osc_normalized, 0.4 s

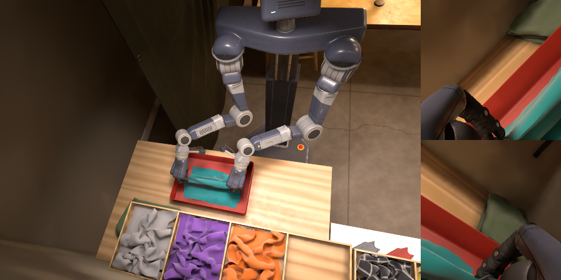R 495 -402 118, 14 -1 -99, 99 -10 14, 0, tips 14 38 124, 24 47 125, 6 49 125, -10 43 56, -22 42 51. L 491 -157 118, 13 -3 -99, -96 23 -13, 0, tips 17 -37 124, 24 -47 125, 6 -45 124, -10 -43 56, -22 -42 51. Base. Camera 860 39 1436, -40 -24 -88, -22 96 -16

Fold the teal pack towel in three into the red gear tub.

[-0.189, -0.002, -0.264, 0.008, 0.061, 0.001, 1.00, 0.000, 0.000, 0.000, 0.000, 0.000, 0.000, 0.000, 0.000, 0.000, 0.000, 0.000, 0.000, 0.000, 0.000, 0.000, -0.190, 0.001, -0.263, 0.017, 0.052, 0.000, 0.99, 0.000, 0.000, 0.000, 0.000, 0.000, 0.000, 0.000, 0.000, 0.000, 0.000, 0.000, 0.000, 0.000, 0.000, 0.000, 0.000, 0.000, 0.000]
